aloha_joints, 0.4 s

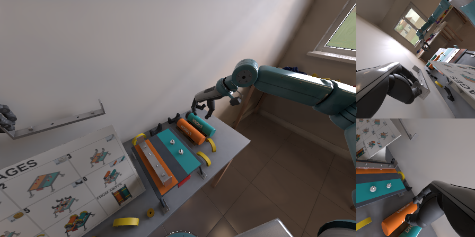R joints 94 62 -80 110 90 -59 0, 510 -220 993, 0 0 -100, 68 74 0, 20, tips 15 23 124, 15 71 125, 6 43 74. L joints 85 81 -57 95 132 -71 -59, 479 352 1106, 24 -26 -93, -30 89 -33, 0, tips 16 -42 121, 21 -56 124, 1 -56 124. Torso joints 269. Base. Head -15 43. Camera 164 -22 1329, 71 -19 -68, -26 -96 0
[1.489, 1.409, -1.003, 1.654, 2.305, -1.234, -1.036, 0.00, 0.016, -0.042, 0.121, 0.021, -0.056, 0.124, 0.001, -0.056, 0.124, 1.641, 1.080, -1.392, 1.916, 1.568, -1.033, 0.004, 0.20, 0.015, 0.023, 0.124, 0.015, 0.071, 0.125, 0.006, 0.043, 0.074, 0.269, 0.000, 0.000, 0.000, -0.268, 0.748]

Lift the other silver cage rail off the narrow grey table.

[1.629, 1.345, -1.094, 1.908, 2.185, -1.061, -0.731, 0.00, 0.022, -0.077, 0.100, 0.019, -0.027, 0.108, 0.005, -0.042, 0.116, 1.643, 1.083, -1.390, 1.919, 1.569, -1.034, 0.005, 0.21, 0.015, 0.022, 0.124, 0.015, 0.072, 0.125, 0.006, 0.044, 0.074, 0.268, 0.000, 0.000, 0.000, -0.267, 0.748]
